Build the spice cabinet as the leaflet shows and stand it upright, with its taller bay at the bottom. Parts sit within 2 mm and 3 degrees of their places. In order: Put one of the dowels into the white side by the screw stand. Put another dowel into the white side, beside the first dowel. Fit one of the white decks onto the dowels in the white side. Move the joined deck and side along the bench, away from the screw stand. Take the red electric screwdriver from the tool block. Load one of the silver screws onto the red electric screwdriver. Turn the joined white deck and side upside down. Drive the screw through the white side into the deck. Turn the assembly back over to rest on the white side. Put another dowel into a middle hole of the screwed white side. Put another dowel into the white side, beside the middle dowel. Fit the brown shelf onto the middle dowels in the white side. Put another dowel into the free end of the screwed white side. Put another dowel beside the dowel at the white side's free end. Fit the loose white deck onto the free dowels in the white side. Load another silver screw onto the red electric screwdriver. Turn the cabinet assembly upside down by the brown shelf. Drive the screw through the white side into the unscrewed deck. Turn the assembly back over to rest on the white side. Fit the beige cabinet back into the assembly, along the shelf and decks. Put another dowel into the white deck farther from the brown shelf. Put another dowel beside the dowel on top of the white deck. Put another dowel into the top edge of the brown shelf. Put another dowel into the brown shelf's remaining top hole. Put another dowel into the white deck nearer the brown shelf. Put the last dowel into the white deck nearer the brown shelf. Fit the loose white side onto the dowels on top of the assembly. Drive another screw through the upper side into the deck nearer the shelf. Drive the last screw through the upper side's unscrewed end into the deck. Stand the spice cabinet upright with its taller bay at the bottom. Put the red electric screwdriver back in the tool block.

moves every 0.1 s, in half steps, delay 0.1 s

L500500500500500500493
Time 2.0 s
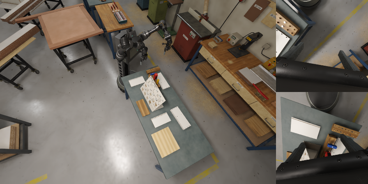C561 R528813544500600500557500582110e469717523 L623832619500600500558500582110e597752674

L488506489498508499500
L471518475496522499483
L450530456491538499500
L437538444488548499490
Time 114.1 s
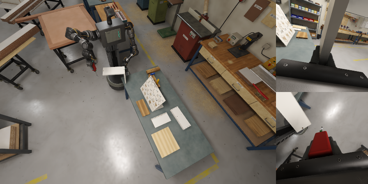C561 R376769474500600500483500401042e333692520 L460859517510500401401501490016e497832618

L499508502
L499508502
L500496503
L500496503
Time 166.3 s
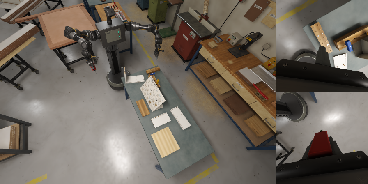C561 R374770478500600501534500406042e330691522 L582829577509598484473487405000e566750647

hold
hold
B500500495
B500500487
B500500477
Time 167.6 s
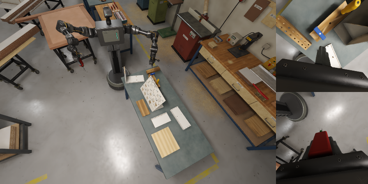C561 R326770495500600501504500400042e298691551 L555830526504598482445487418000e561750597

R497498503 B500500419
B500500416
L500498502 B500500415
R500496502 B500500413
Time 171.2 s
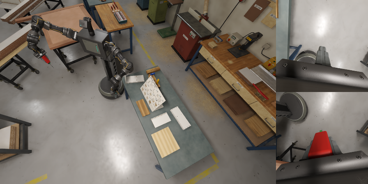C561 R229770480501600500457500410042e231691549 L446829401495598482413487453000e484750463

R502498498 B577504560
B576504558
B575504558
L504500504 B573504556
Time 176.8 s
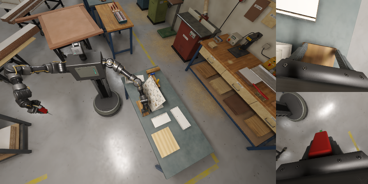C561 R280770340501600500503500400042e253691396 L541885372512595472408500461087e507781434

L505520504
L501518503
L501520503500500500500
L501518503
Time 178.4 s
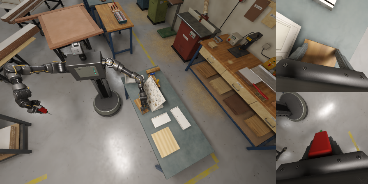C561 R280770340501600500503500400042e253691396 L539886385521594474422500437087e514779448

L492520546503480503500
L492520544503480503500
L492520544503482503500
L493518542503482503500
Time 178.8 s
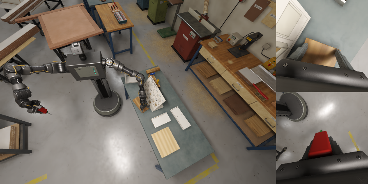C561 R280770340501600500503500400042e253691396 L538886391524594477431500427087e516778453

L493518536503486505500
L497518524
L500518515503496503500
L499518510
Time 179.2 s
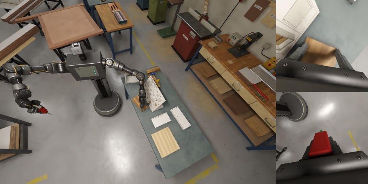C561 R280770340501600500503500400042e253691396 L537886396525594479437500422087e516777455

hold
L499514508
L499492508
L499468508503502503500
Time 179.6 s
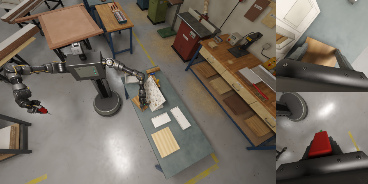C561 R280770340501600501503501400042e253691396 L537886397525595480437500422087e517777455

L505452497501508503500
L506456494501518503500
L505484491501522503500
L504510493501520503500
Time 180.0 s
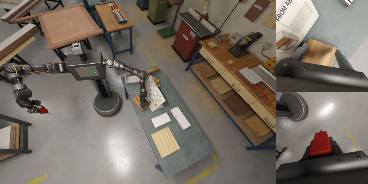C561 R280770340501600500503500400042e253691396 L538879396521595479429500430087e518772458

L504530495501512503500
L503534499
L500524500
hold
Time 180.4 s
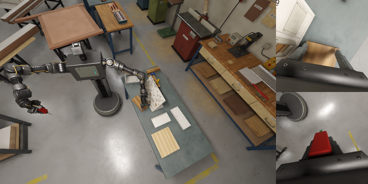C561 R281770340500600501503501400042e253691396 L538885395519596479426500433087e517776455

hold
hold
hold
L500504500498502499500
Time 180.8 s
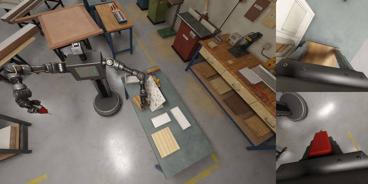C561 R280770340501600500503500400042e253691396 L538885395519596478426500433087e517776455

L501510498499504497500
L501516496499504497500
L502518494499504497500
L501516496
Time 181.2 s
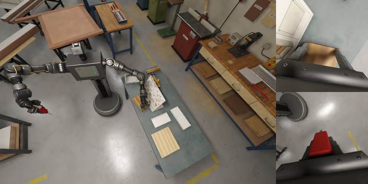C561 R280770340501600500503500400042e253691396 L538887394520595477425500434087e516777455

L501516498
L501518498500500500500
hold
L501520498
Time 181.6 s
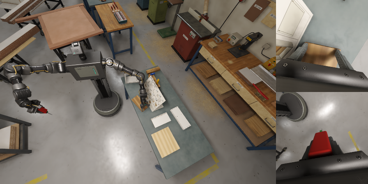C561 R280770340501600500503500400042e253691396 L538887394521595476424500435087e516777455

hold
L499522504502496501500
L496522513502490501500
L493522523502486501500
L492522531502484501500
L491522535503484503500
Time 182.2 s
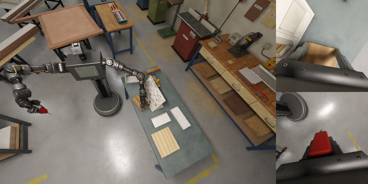C561 R280770340501600501503500400042e253691396 L538886396523594477429500429087e517777456

L491522535503486503500
L493522534503486503500
R509496499 L494522532503486503500
L493524534503486503500
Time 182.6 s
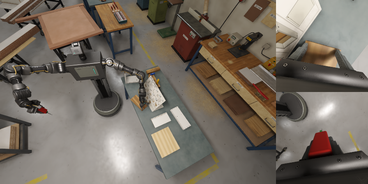C561 R280770340501600500503500400042e253691396 L536886400525594478435500424087e518777459

R506496500 L494524532503486503500
R504496501 L494522532503486503500
L494522532503486505500
L493522534503486505500
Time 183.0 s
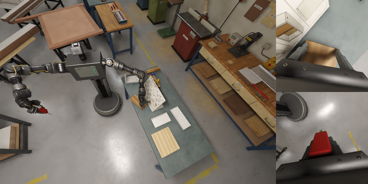C561 R279770340501600500503500400042e253691396 L535886404527594481442500419087e518776462

L492522533503484503500
L493524527503488503500
L496524520
L498524514503496505500
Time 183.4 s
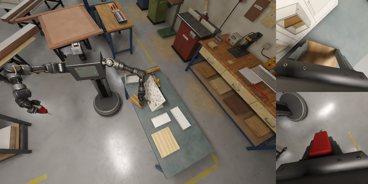C561 R280770340501600500503500400042e253691396 L534886407528594483448500414086e518776463

hold
hold
L498490512
L501460511503500505500
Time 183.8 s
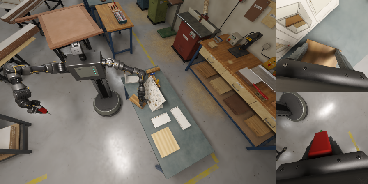C561 R280770340501600500503500400042e253691396 L534886408528594483449500414087e519775464

L510454495501508504500
L510476488503516505500
L506508489503516503500
L502528494
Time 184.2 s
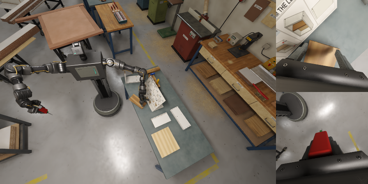C561 R280770340501600500503500400042e253691396 L536881408524596483443500418087e520772465

L500528500
hold
hold
hold
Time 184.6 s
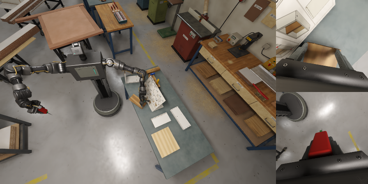C561 R281770340500600501503501400042e253691396 L536885407523596483442500419087e519774464

hold
L497502497498500499500
L496510492498502499500
L492516491499502497500
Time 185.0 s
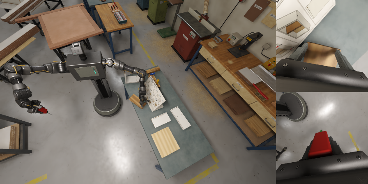C561 R280770340501600500503500400042e253691396 L535885407524596483442500419087e519774463

L494516492499502497500
L495514496
L497514497
L498516499
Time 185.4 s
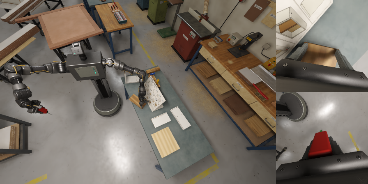C561 R280770340501600500503500400042e253691396 L535887406525595481441500419087e518776462

L498520499
hold
L498522499
L496522505499498502500
L493522515499492502500
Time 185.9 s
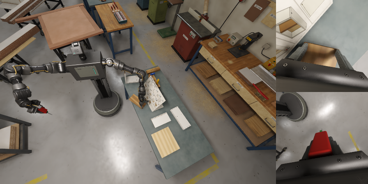C561 R280770340501600500503500400042e253691396 L535887406526595481441500419087e518776463

L490522524501486503500
L488524530503482505500
L487524534503484505500
L489524534501484504500
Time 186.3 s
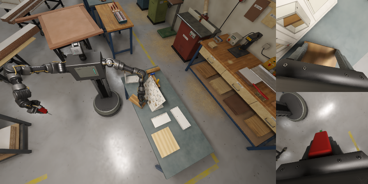C561 R279770340501600500503500400042e253691396 L533886408528594483449500414087e519776464

R508494501 L491524535501484504500
L491524535503484505500
L491524535503482505500
L489524534501482504500
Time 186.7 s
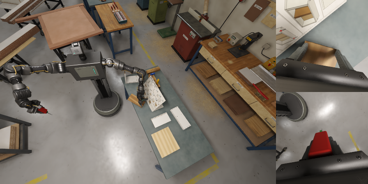C561 R280770340501600500503500400042e253691396 L532886413530594486458500409087e519775466

L491524535501484504500
L491524535501484504500
L490524537501482504500
R506496500 L488524536501480504500
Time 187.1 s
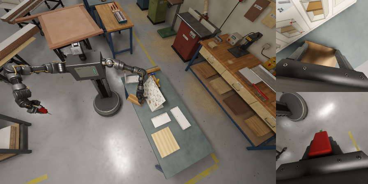C561 R280770340501600500503500400042e253691396 L530886418531594489467500406086e519775468

L488524536501480504500
L488524536500480506500
L488522536501480504500
L488522538501480504500
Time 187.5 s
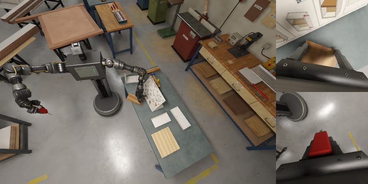C561 R280770340501600500503500400042e253691396 L528886423532594493478500402086e520775469

L490522539501480504500
L490522539501480504500
L492522533501482504500
hold
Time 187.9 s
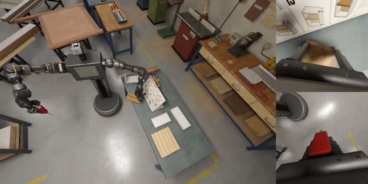C561 R280770340501600500503500400042e253691396 L527887429532595497491500400086e520774471

hold
L497522510
hold
L497518510
L499490510
L494460506499498504500
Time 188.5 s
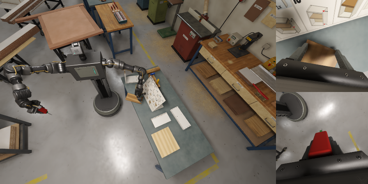C561 R280770340501600501503501400042e253691396 L526886430531595498491500400087e520774472

L479438479495498503500
L450440453494498504500
L425454427492500506500
L412466413491500508500
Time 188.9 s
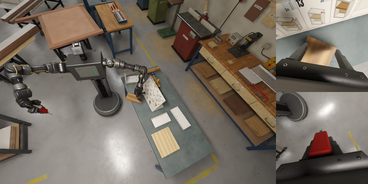C561 R281769340500600500503500400042e253691396 L520876424529596495492497400087e521771470

L408474407491500508500
L407474409491500508500
L407468411491498508500e476522417
L407462416494498506500e472516409
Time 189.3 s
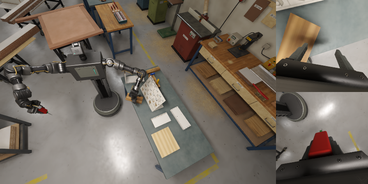C561 R281770340500600501503500400042e253691396 L502870406524596489492490401087e517776456

L405456417496498507500e467494393
L406454420498498506500e462470381
L407448422498496506500e456446375
L408444427501494504500e447430372
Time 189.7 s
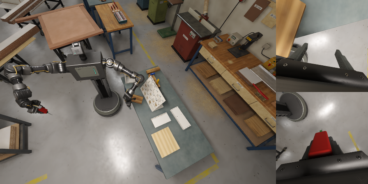C561 R280770340500600500503500400042e253691396 L483861390520597486495487401087e510771434

L409438435504494506500e438414377
L408430439507496504500e428398383
L409424450507496504500e423390398
L409418456510498503500e417388412
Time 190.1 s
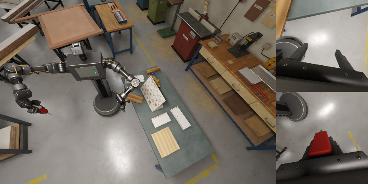C561 R280770340500600500503500400042e253691396 L463847376517598490499490401087e496752411

L412412472512500502500e410384427
L417412490513502500500e415396445
L433432525511506491500e417410457
L457458556510510482500e421426466
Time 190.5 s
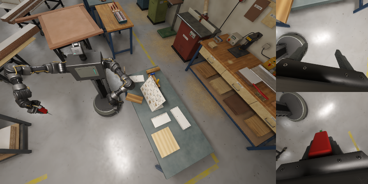C561 R280770340501600501503501400042e253691396 L447831374519598497498498400087e480732399

L487488561505510478500e433450472
R501498503 L505508550500506481500e456482480
L510514526e480500489
L507510511
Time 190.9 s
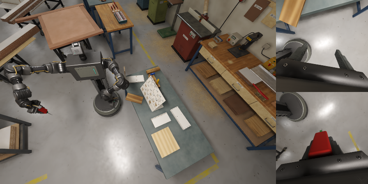C561 R280770340501600500503500400042e253691396 L445830383530595497493499400087e470726395

hold
hold
hold
hold
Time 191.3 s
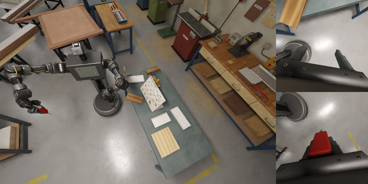C561 R281770340500600501503501400042e253691396 L446830383531595497493499400087e470726395

hold
hold
L501502503
hold
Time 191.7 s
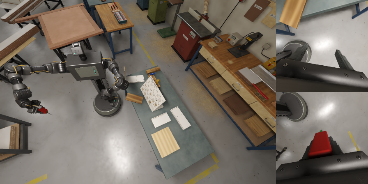C561 R280770340501600501503500400042e253691396 L446831383530595497493499400087e470726395

L499500502
hold
hold
B500500503
B500500511
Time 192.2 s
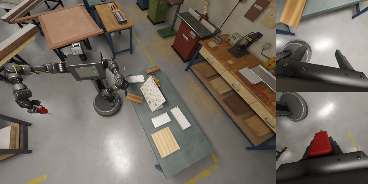C561 R280770340501600500503500400042e253691396 L446831383531595497493499400087e470726395

B500500524
L503500503 B500500537
R506496500 B500500548
R508496501 B500500558
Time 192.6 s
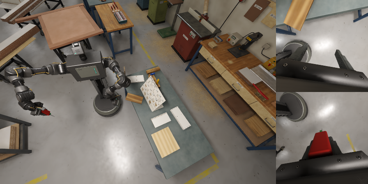C561 R294770333501600501513500401042e262691386 L454830392531595500502499400087e478726406

R506496501 L506502502 B500500567
B500500574
R502496501 B500500578
B500500580
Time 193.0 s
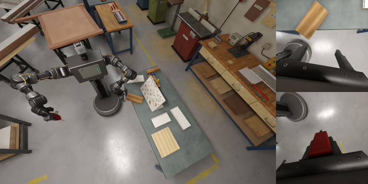C561 R327770322500600501533501406042e284691367 L472831413530595506523499403087e491726431

B500500581
R500498503 B500500581
B500500577
B500500571
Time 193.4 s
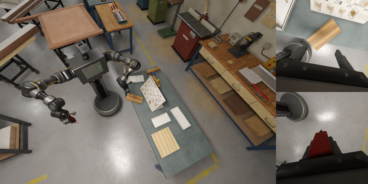C561 R365770318500600501553501415042e313691353 L485831440528595513544499410087e500726462

L499498501 B500500563
B500500552
R496496501 B500500542
R494498499 L498498497 B500500530
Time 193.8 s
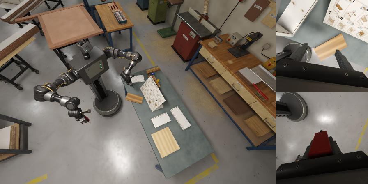C561 R391770321500600501566501425042e334691347 L490831460525595517558499418087e501726484

R494498499 B500500518
B497500506
R495498499 B487500497
L496498500 B471500492
